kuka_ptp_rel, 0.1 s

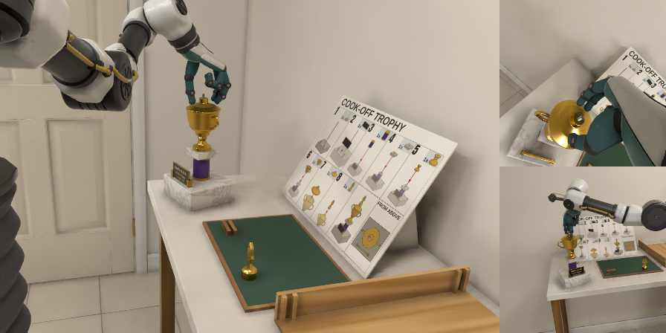R joints 59 2 50 -28 -85 55, 676 -332 257, 6 3 -100, 51 -86 0, 45, tips 15 16 125, 24 76 125, 6 76 125, -10 41 61, -21 40 55. Torso joints 426. Base. Camera -458 -440 498, 94 -1 -34, 1 -100 6

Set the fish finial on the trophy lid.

GRIP(44.8)
SET_ring({ring_x 0.1, ring_y 0.2, ring_z 1.4})
SET_little({little_x -0.1, little_y -0.1, little_z 1.2})
